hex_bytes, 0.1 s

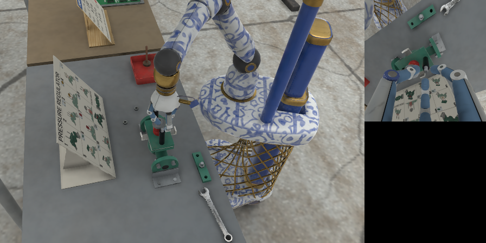R -4 826 705, 0 100 -1, -68 -1 -73, 27, tips 0 -21 147, 19 10 147, -19 11 147. Base. Camera 1063, 5 76 65, 100 -7 0

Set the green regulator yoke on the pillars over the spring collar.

8D27717F28057EF77CC7C800800800800800800800800800800800800
